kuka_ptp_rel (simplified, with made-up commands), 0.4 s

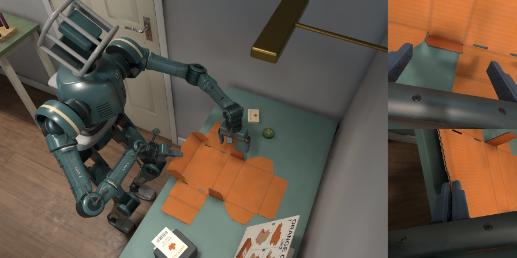R joints 51 31 -93 124 -1 -59 3, 391 40 846, 63 55 -56, 67 0 75, 3. L joints 72 22 -66 64 64 -93 -55, 601 168 891, 9 0 -100, -100 2 -9, 109. Torso joints 377. Base. Camera 867 -659 2061, -31 55 -78, 89 46 -3

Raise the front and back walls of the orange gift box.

R: PTP_REL {A1 9.24, A2 0.96, A3 3.92, A4 -3.86, A5 31.31, A6 3.64, A7 -5.18}
R: GRIP(0.2)
L: GRIP(110.0)
